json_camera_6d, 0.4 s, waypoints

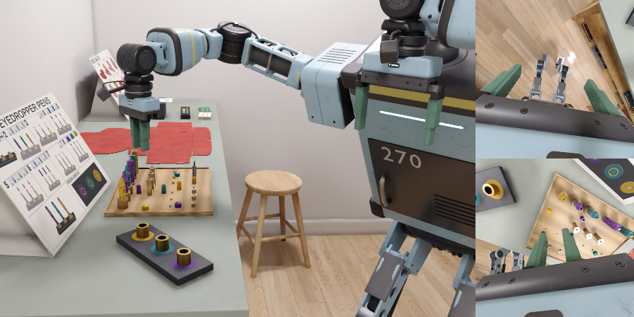R -239 -35 1177, -2 95 31, -69 -23 68, 26. L 254 -48 783, -3 95 32, -71 -24 66, 110. Base. Camera 526, 2 -95 -32
{"right": {"position": [-0.239, -0.035, 1.177], "rotation": [-0.722, 0.202, -0.662, -0.692, -0.234, 0.683], "gripper": 0.026}, "left": {"position": [0.254, -0.048, 0.783], "rotation": [-0.706, 0.211, -0.676, -0.708, -0.244, 0.663], "gripper": 0.110}, "base": [0.000, 0.000, 0.000]}

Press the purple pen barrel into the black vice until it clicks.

{"right": {"position": [-0.298, 0.012, 1.223], "rotation": [-0.728, 0.192, -0.658, -0.685, -0.239, 0.688], "gripper": 0.026}, "left": {"position": [0.254, -0.048, 0.783], "rotation": [-0.706, 0.211, -0.676, -0.708, -0.243, 0.663], "gripper": 0.110}, "base": [0.000, 0.000, 0.000]}
